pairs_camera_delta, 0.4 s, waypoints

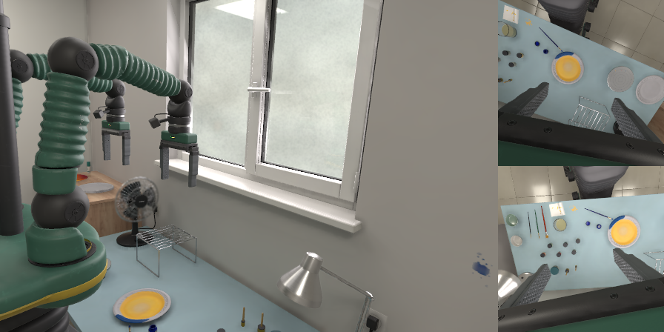R -218 40 987, -6 98 20, -82 -16 55, 110. L -502 -25 1218, -6 98 20, -82 -16 55, 110. Base. Camera 868, 6 -98 -20

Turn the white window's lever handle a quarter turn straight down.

R: position x=-1 y=-1 z=+0 rotation rx=+0.1 ry=+0.0 rz=-0.1 | L: position x=-1 y=-1 z=+0 | base forward=+1 left=-2 turn_left=-3.1
